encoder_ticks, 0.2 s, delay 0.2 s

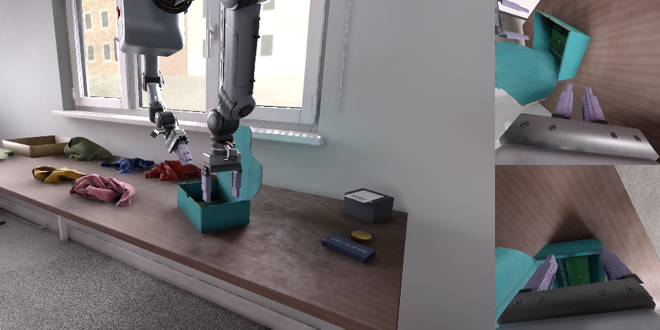R joints 30 79 -101 124 -27 -41 14, 133 -347 111, 0 0 -100, -99 -11 0, 81. L joints 8 51 -97 119 17 -24 100, 124 26 132, 25 -68 -69, -21 66 -72, 22. Torso joints 574. Base. Camera -150 -1093 387, 42 88 -23, 90 -43 4
2394,2944,900,3457,1743,1582,2207,81,2137,2623,943,3401,2244,1775,3191,22,574,0,0,2048

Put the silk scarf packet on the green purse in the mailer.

2378,3055,908,3379,1806,1746,2067,81,2137,2623,943,3401,2244,1775,3191,22,574,0,0,2048
